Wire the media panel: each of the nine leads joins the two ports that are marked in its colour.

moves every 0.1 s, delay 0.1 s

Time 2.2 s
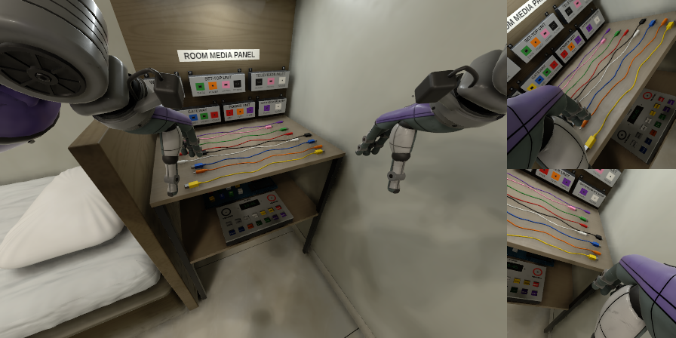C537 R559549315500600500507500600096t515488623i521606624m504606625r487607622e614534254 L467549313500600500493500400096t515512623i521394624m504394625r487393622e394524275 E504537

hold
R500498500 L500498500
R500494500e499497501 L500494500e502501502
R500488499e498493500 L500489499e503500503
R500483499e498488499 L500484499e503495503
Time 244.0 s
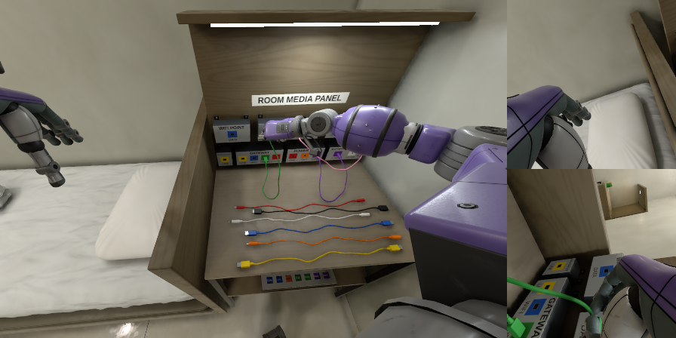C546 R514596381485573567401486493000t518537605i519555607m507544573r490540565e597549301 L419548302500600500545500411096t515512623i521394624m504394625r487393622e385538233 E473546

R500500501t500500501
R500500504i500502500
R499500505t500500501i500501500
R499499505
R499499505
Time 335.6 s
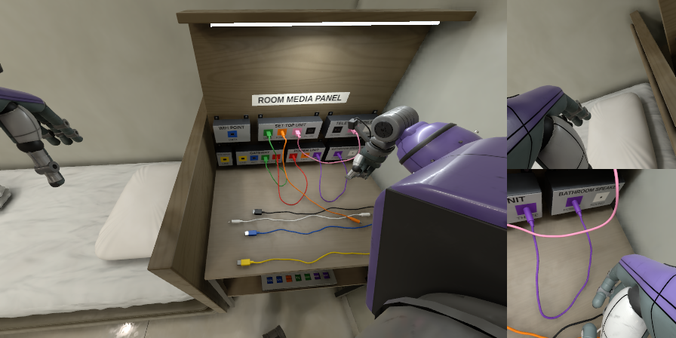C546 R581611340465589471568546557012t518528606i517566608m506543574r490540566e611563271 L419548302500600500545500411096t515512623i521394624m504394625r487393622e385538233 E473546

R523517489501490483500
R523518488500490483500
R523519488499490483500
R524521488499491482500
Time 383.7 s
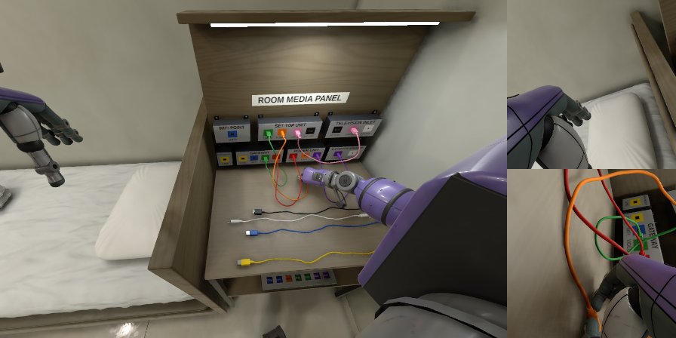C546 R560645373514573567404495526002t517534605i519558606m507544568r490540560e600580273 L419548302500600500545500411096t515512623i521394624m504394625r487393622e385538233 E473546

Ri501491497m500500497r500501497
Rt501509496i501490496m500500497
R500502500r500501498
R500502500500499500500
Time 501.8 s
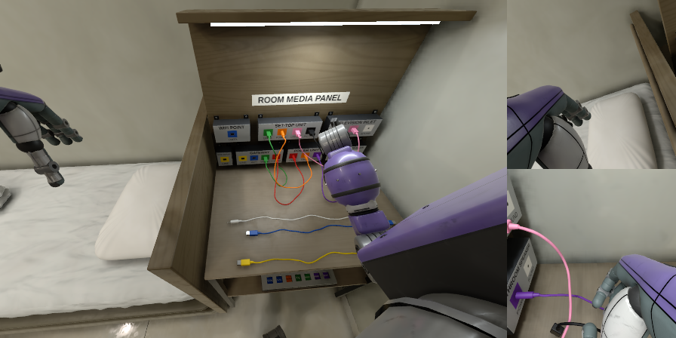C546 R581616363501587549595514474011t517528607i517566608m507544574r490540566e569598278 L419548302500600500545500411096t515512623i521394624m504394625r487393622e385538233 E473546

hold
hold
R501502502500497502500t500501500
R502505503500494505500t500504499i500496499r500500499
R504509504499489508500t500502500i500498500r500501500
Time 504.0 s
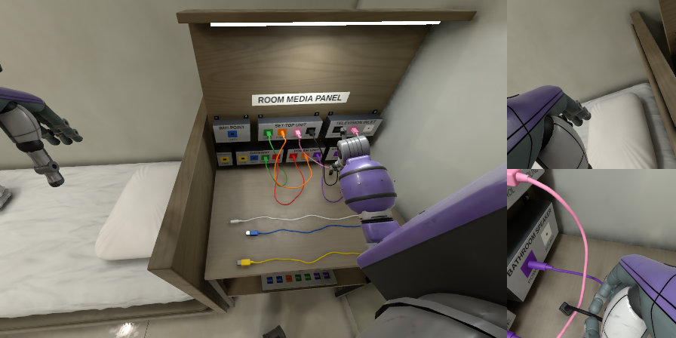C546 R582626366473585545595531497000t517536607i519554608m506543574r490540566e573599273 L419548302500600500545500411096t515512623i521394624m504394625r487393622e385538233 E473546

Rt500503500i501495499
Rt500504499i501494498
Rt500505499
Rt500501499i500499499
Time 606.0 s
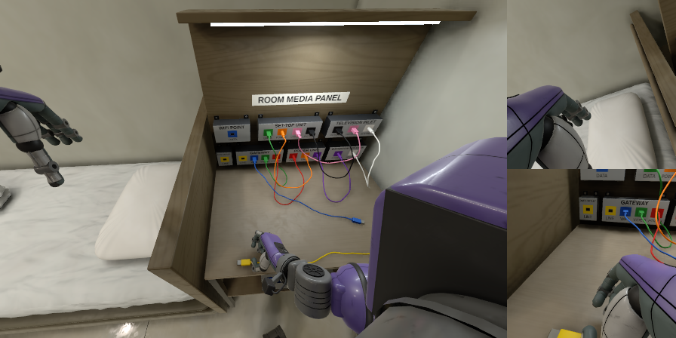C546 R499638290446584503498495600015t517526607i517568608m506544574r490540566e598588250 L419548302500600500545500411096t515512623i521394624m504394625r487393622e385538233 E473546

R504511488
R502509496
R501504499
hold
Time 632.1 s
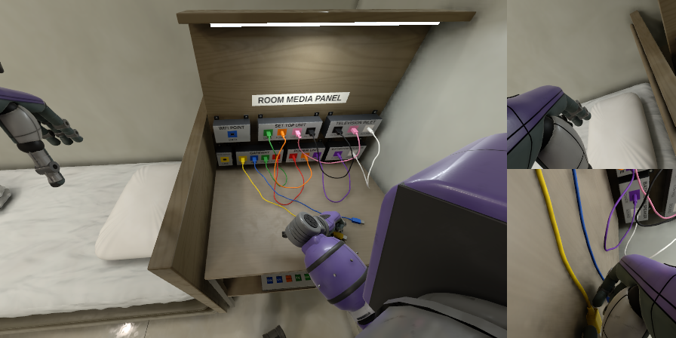C546 R571645308563573473545495589015t516526606i517568608m506544574r490540566e569605235 L419548302500600500545500411096t515512623i521394624m504394625r487393622e385538233 E473546

hold
Rt501503500i500497499
Rt502505500i501495499
Ri501495500
Rt501503500i500495500
Rt501502500i500495500
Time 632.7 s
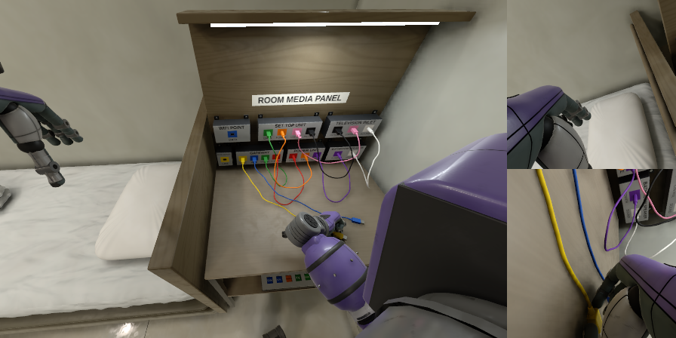C546 R571645308562573473545495589010t517529606i518564608m506544574r490540566e569605235 L419548302500600500545500411096t515512623i521394624m504394625r487393622e385538233 E473546

Ri501495500
Rt501502500i501495500
Rt501499500i500499500
Rt501505498i501495497m500500498r500500499
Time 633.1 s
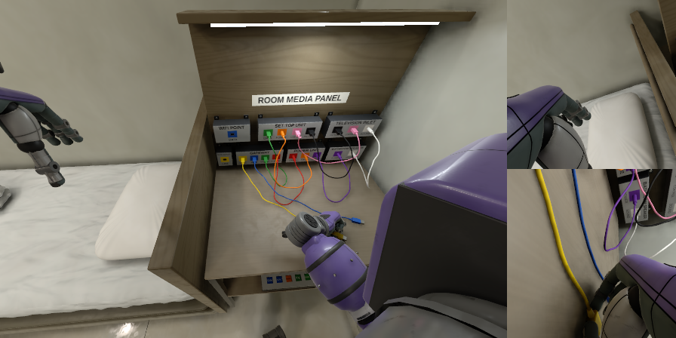C546 R571645308563573473545495589006t517531606i518559608m506544574r490540566e569605235 L419548302500600500545500411096t515512623i521394624m504394625r487393622e385538233 E473546

Rt502511495i502490494m500500497r500500497
Rt502515493i503487492m500500497
Rm500500497r500500497
Rt502515493i501485491m500500497r500500497
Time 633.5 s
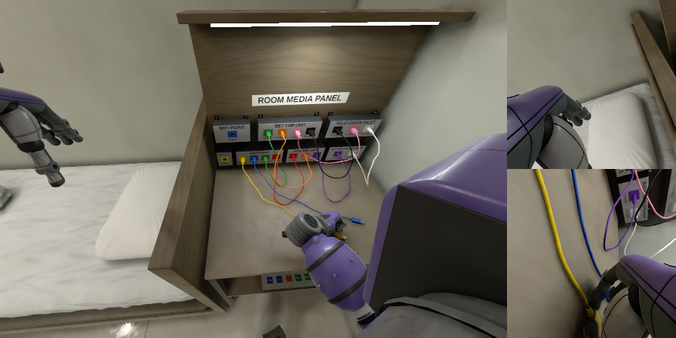C546 R571644309563573473545494589004t518533606i522559607m506544571r490540563e569605235 L419548302500600500545500411096t515512623i521394624m504394625r487393622e385538233 E473546

Rm500500497
Ri498485492m500500497r500500497
hold
Rm500500497r500501497
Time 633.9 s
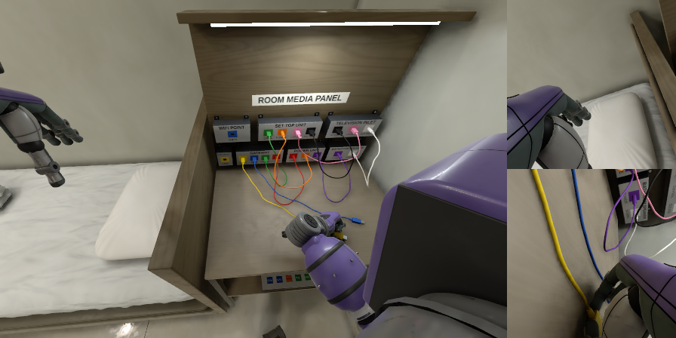C546 R571645308563573473545494589004t517533607i518559608m506544568r490540560e569605235 L419548302500600500545500411096t515512623i521394624m504394625r487393622e386538233 E473546

hold
Rt502511495i502488494
Rt501503498i501496498m500500501r500499501
Rt500499500i500501500m500500502
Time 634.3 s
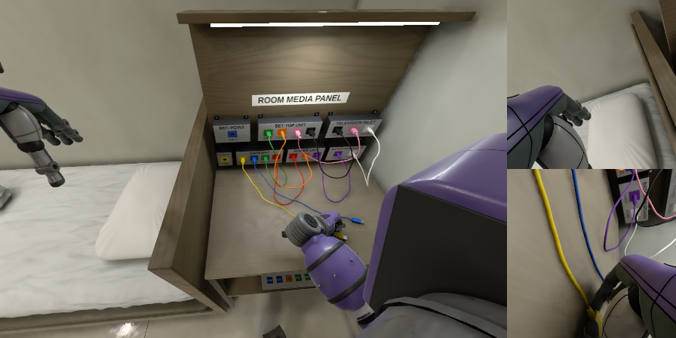C546 R571645308562573473545495589004t517533607i518559609m506544565r490541558e569605235 L419548302500600500545500411096t515512623i521394624m504394625r487393622e385538233 E473546

Rt500498500
Rt500497500i500502500
Rt500497500i500503500
Rt500495501i499507500m500500502r500500502
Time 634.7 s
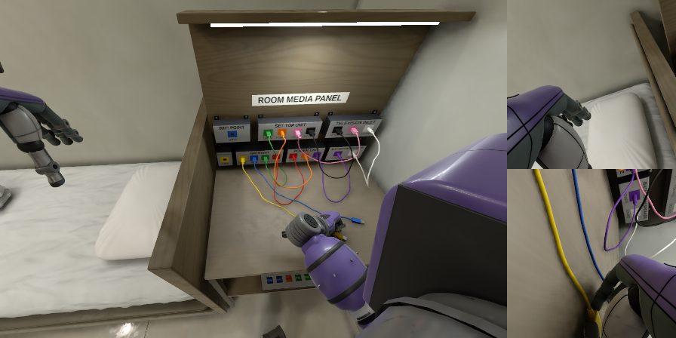C546 R571645308562573473545495589007t516531606i518561608m506544567r490540559e569605235 L419548302500600500545500411096t515512623i521394624m504394625r487393622e385538233 E473546

Rt501495501i499507500m500500504r500500504
Rt501495501i499506500m500500505r500500505
Ri500501500m500500504r500500505
Rt502497501i500499500m500500503
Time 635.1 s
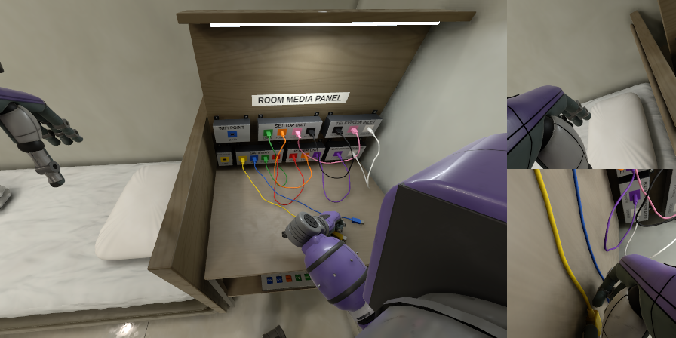C546 R571645308563573473545495589014t516527606i517568608m506544572r490540563e569605235 L419548302500600500545500411096t515512623i521394624m504394625r487393622e385538233 E473546

R500500500i500498500
hold
R501499499m500500501
R502500498
Rr500500501
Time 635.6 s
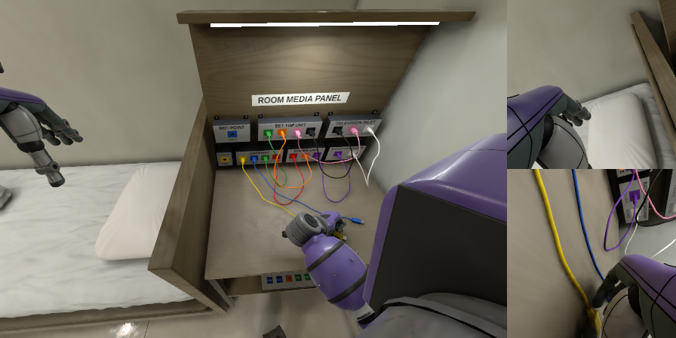C546 R571644308562573472545495589015t517525606i517566608m506544574r490540565e569605235 L419548302500600500545500411096t515512623i521394624m504394625r487393622e385538233 E473546

R502502499
Rt501500501
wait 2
Rt501500501
Rt501503501i501496500
Rt501505500i501495500
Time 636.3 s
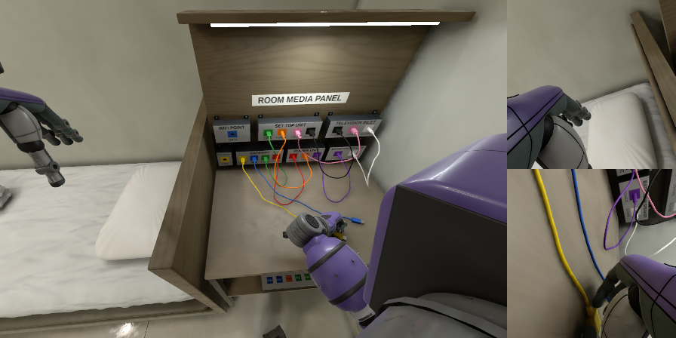C546 R572644308562573472545495589014t517526606i517566608m506544574r490540566e569605235 L419548302500600500545500411096t515512623i521394624m504394625r487393622e385538233 E473546

Ri501495500
Rt501504500i501495500
Ri500495500
Rt501503500i500495500
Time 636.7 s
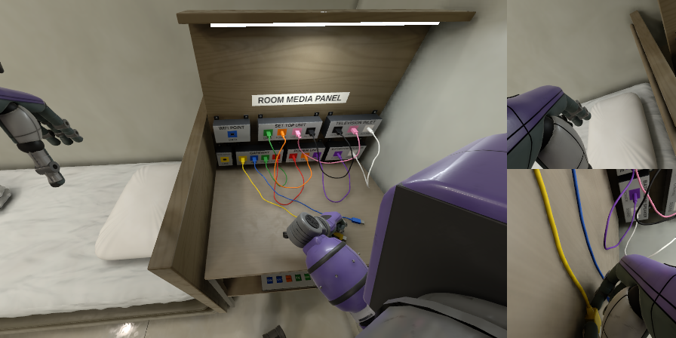C546 R572645308562573473545495589006t517531606i518560608m506544574r490540566e569605235 L419548302500600500545500411096t515512623i521394624m504394625r487393622e385538233 E473546

Rt501499500i500499499
Rt501505497i501494496m500500498r500501498
Rt502511495i503489493m500500497r500500497
Rt502514493i503486492m500500497
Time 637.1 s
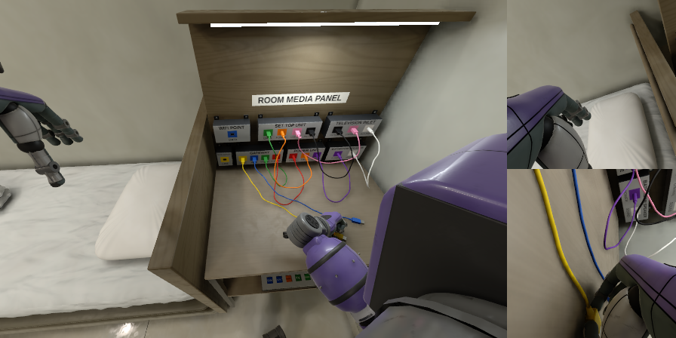C546 R572645308562573473545495589004t517532606i519559608m507544573r490540565e569605235 L419548302500600500545500411096t515512623i521394624m504394625r487393622e385538233 E473546

Rm500500497r500500497
Rt502514492i502484491m500500497r500500497
Rt502514493m500500497
Rm500500497r500500497
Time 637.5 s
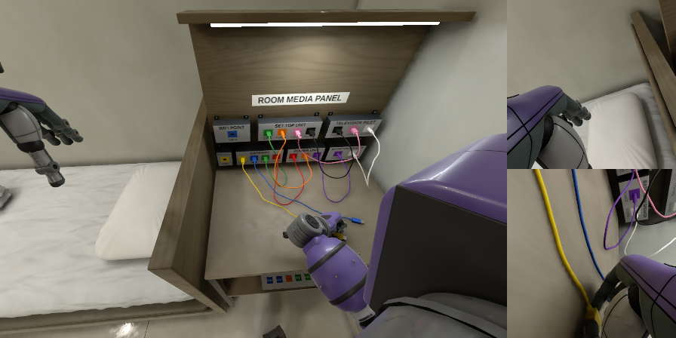C546 R572645308562573473545495589004t517533606i518559608m507544569r490540561e569605235 L419548302500600500545500411096t515512623i521394624m504394625r487393622e385538233 E473546

hold
R500499500t503518490i505480487m500500497r500501497
R496492501t504526482i506474479m500500497
R489484505500498500500t504525483i506475480m500500497r500501498
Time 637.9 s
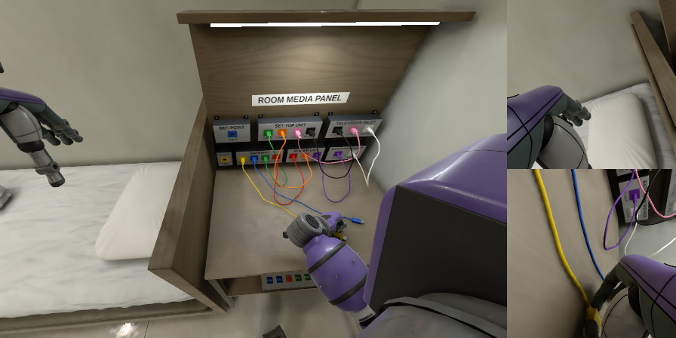C546 R571643308562573472545495589004t518532607i518559608m507544565r490541558e569605235 L419548302500600500545500411096t515512623i521394624m504394625r487393622e385538233 E473546

R474483511500494500500t502523486i505477484m500500497r500501498
R462486516500489500500t502518489i504480487m500500497r500501497
R455491519501484500500t501514492i503484491m500501498e490505518
R455495519501481500500r500501499
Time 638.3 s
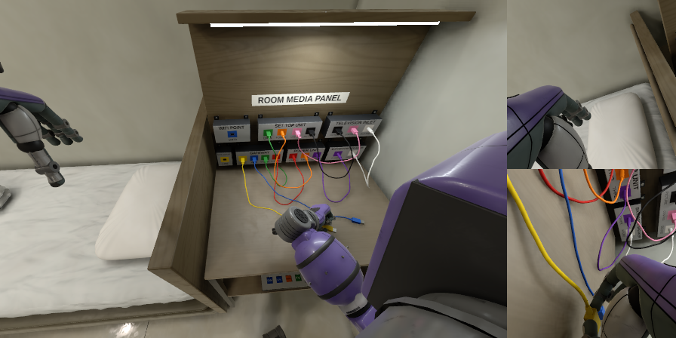C546 R560638313565573479536495593004t518533607i518559609m507544562r490542555e566606239 L419548302500600500545500411096t515512623i521394624m504394625r487393622e385538233 E473546

R458497519501480500500t501516491i503483489m500501500r500501500
R462497518501480500500t502519488i505480486
R465497517502480500500t501516491i503483489
R467497516502480501500t502518489i504480487
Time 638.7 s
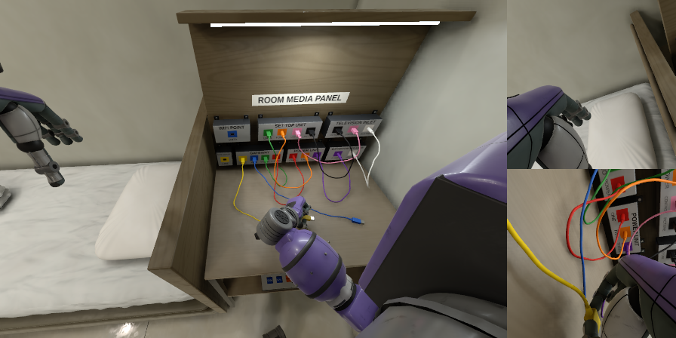C546 R543636321568573500508493599004t517533607i518559609m507545562r490543555e563608245 L419548302500600500545500411096t515512623i521394624m504394625r487393622e385538233 E473546

R470495515501480501500t501516491i503483489
R472494514501480500500
R473493515501480500500t501515491
R475493514501481500500t502514492i503484490e509497515
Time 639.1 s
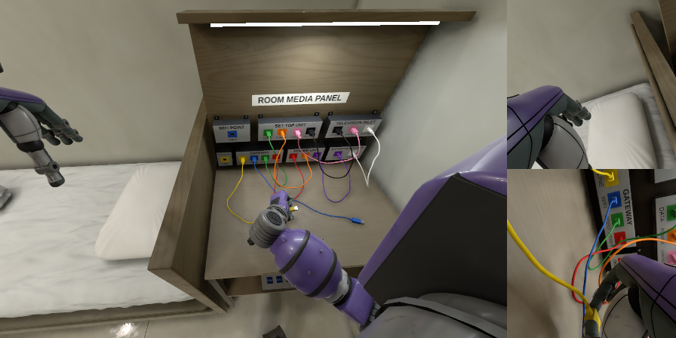C546 R531634328566573520479491597004t517533607i519559609m507545562r490543555e564607249 L419548302500600500545500411096t515512623i521394624m504394625r487393622e385538233 E473546

R477492514501481500500t503515491i503483489m500500501
R477491514501480500500
R477490514500479500500t502514492i504484490
R478490514500480499500t501516491i504483489
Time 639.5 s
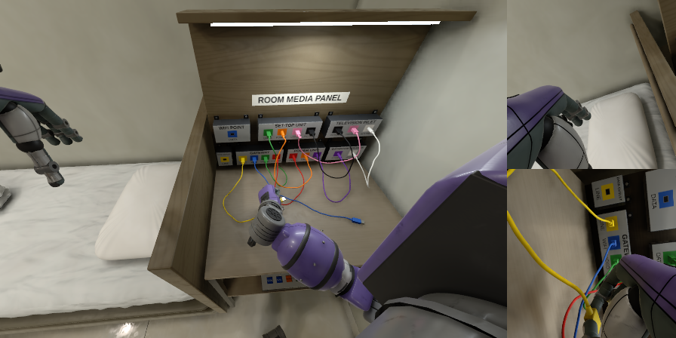C546 R519630336556572540450491586004t518532607i518559609m507545563r490543555e568605257 L419548302500600500545500411096t515512623i521394624m504394625r487393622e385538233 E473546

R478490514500480499500t502519488i505480486r500500501
R478490514500480500500t502521486i505478484
R478489515500480500500t503524484i506476481
R478489516500480500500t503526482i506474479
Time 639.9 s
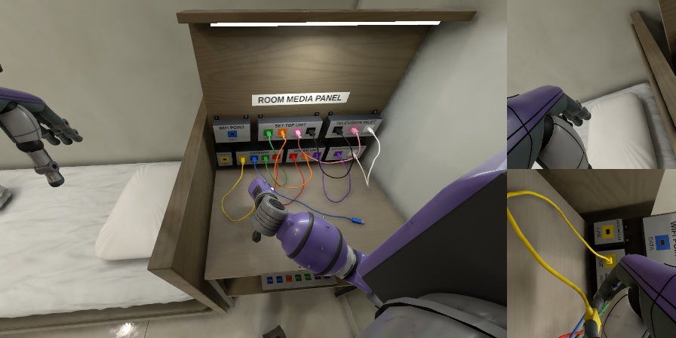C546 R511626341546571553430491571004t517533607i518559609m507545563r490543556e571603263 L419548302500600500545500411096t515512623i521394624m504394625r487393622e385538233 E473546

R477489517500480499500t504529479i507472476
R476489517500480499500
R475489517499480500500t504528479
R474490519499480500500
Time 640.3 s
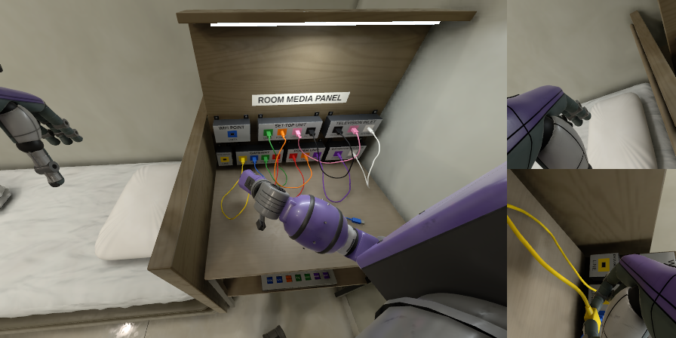C546 R501622348530571564413493549004t517533607i518559609m507545563r490543556e574599273 L419548302500600500545500411096t515512623i521394624m504394625r487393622e385538233 E473546

R472491521499480500500
R470494522499480499500
R467499524499480499500
R465505527498480500500
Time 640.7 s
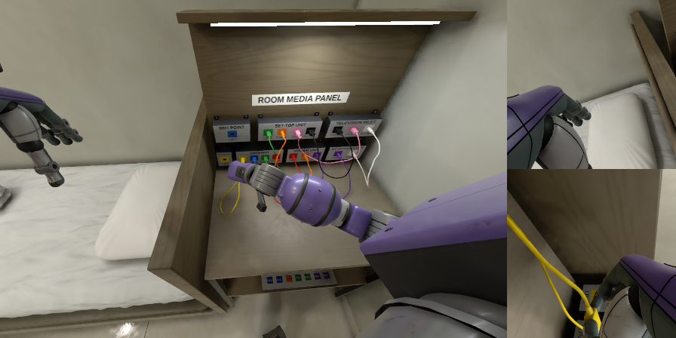C546 R488619357512571569403494523004t517533607i518559609m507545563r490543556e573593286 L419548302500600500545500411096t515512623i521394624m504394625r487393622e385538233 E473546

R464513528498481500500
R465518529498482500500
R470520529499484500500
R479517527499487500500
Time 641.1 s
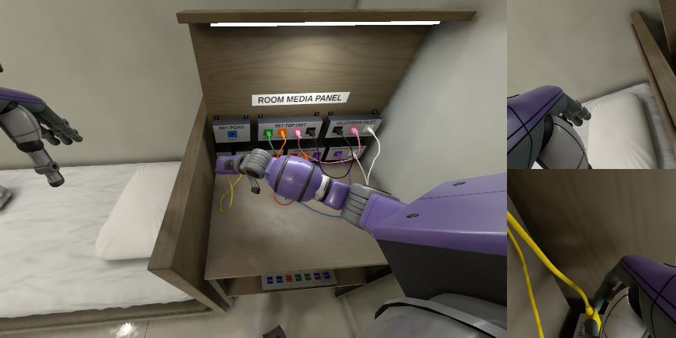C546 R472625370493573568400495495004t517533607i518559609m507545563r490543556e562583302 L419548302500600500545500411096t515512623i521394624m504394625r487393622e385538233 E473546

R487513523
R494507517
R498504509
R499501503t503524483i506474479m500500499r500500499
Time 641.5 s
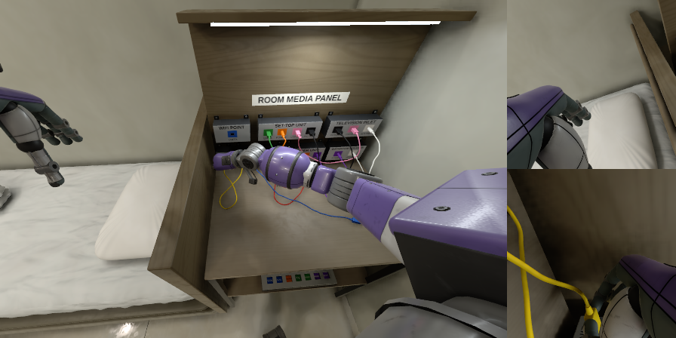C546 R468628377489573567401495488004t517533607i518559609m507545563r490543556e557579307 L419548302500600500545500411096t515512623i521394624m504394625r487393622e385538233 E473546

Rt502520486i505477483m500501498r500501498
Rt501516490i504481487
Rt500513492i503483489
R499499500499499498500m500500501
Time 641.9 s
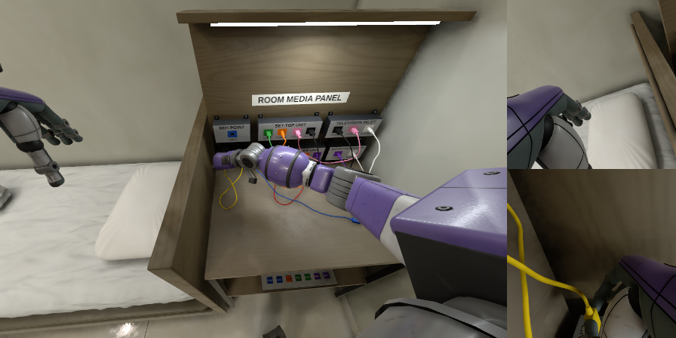C546 R468629378489573567401495488004t517533607i518559609m507546561r490544554e556579308 L419548302500600500545500411096t515512623i521394624m504394625r487393622e385538233 E473546

R499498501499499496500r500500501
R499498503
hold
hold
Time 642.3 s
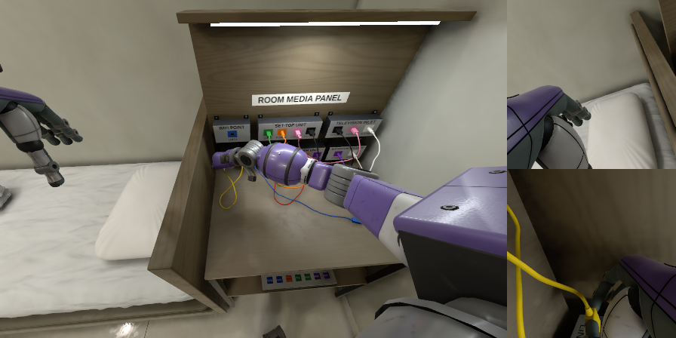C546 R468628378491574567401499488004t516533607i520559609m507546562r490544555e555578309 L419548302500600500545500411096t515512623i521394624m504394625r487393622e385538233 E473546

R500500501499501501500
R501500502498504506500
R501500503498506511500
R501501503499505509500
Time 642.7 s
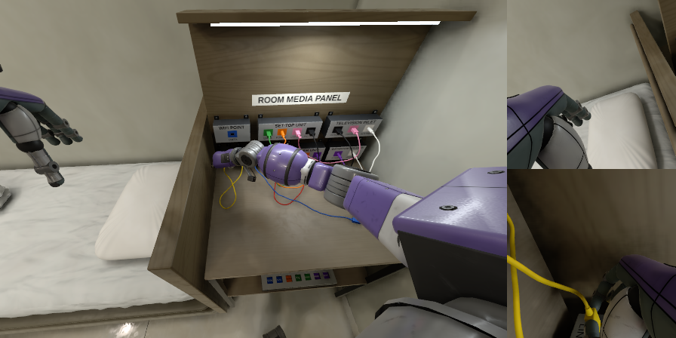C546 R468628379489575565401493491004t516533607i520559609m507546562r490544555e555578308 L419548302500600500545500411096t515512623i521394624m504394625r487393622e385538233 E473546

R500500504
R499499505
R499499505
Rt502515492i502482488m500499501
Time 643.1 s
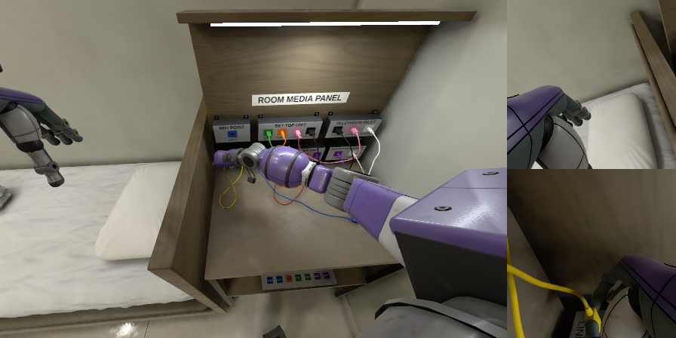C546 R467628380487574565401487494004t516533607i520559609m507546562r490544555e555580307 L419548302500600500545500411096t515512623i521394624m504394625r487393622e385538233 E473546

Rt503518490i503480486
R500500502t503520487i503478483
Rt504523485i505475481
Rt505526483i506473478
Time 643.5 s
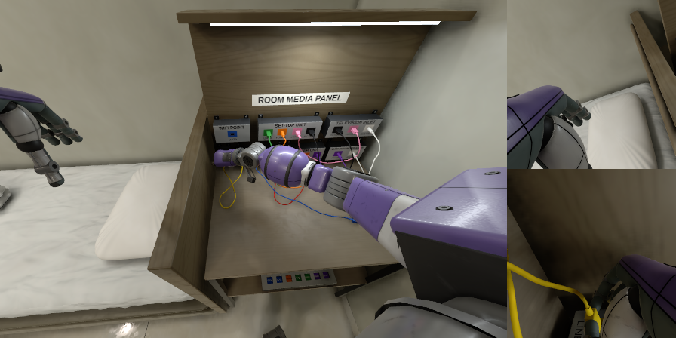C546 R467628381487574565401487494004t516533607i519559609m507545563r490544555e554579308 L419548302500600500545500411096t515512623i521394624m504394625r487393622e385538233 E473546

Rt505528480i506472475
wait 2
R501500503
R501500504
R501500505
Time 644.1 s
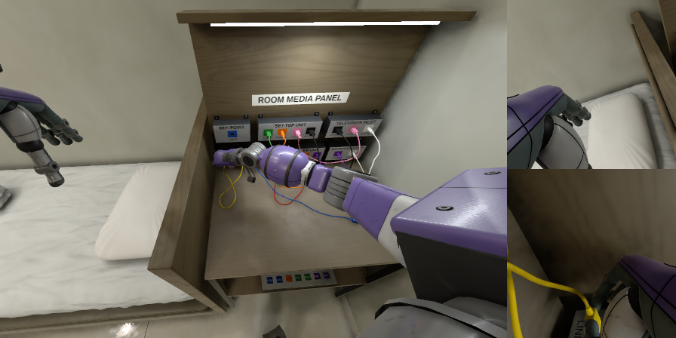C546 R467628381487574565401487494004t516533607i519559609m507545563r490544555e554579308 L419548302500600500545500411096t515512623i521394624m504394625r487393622e385538233 E473546

R501500506
R501500507
R502500507
R502500508
